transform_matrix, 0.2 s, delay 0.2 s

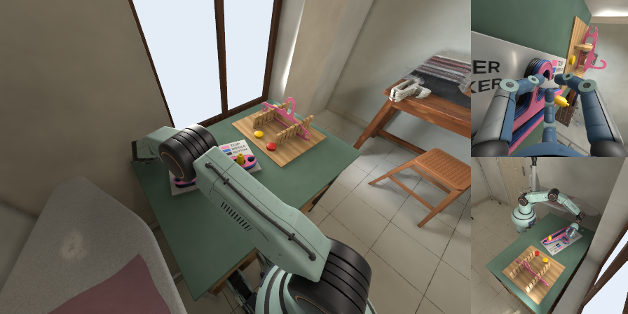R 596 -42 74, 1 -86 -52, -43 -47 77, 20, tips 0 -18 147, 15 9 147, -15 9 147. Base. Camera 40 163 668, 52 -40 -75, -61 -80 0
matrix: 0.902 -0.433 0.010 0.596 -0.216 -0.470 -0.856 -0.042 0.375 0.769 -0.517 0.074; gripper: 0.020; thumb: 0.000 -0.018 0.147; index: 0.015 0.009 0.147; middle: -0.015 0.009 0.147
base: 0.000 0.000 0.000

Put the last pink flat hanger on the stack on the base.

matrix: 0.843 -0.532 0.078 0.606 -0.140 -0.358 -0.923 -0.086 0.519 0.767 -0.376 0.133; index: 0.016 0.009 0.147
